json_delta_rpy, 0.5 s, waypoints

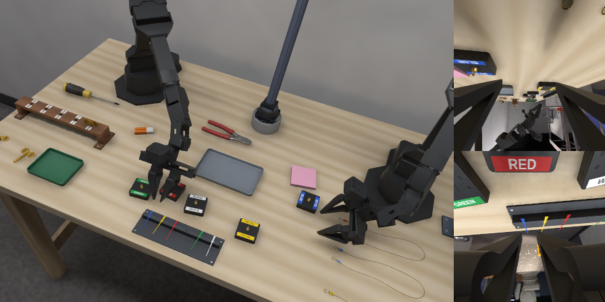R 483 -109 65, 69 9 -72, -10 99 2, 18. L 324 294 60, 17 -74 -65, 98 19 4, 66. Camera 932 249 849, -64 -26 -72, -46 88 9

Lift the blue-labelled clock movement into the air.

{"right": {"position": {"x": 18.1, "y": -8.6, "z": -30.5}, "rotation": {"roll": -0.9, "pitch": 0.4, "yaw": 2.3}}, "left": {"position": {"x": -63.7, "y": -7.9, "z": -5.0}, "rotation": {"roll": 1.2, "pitch": 1.7, "yaw": -4.4}}}
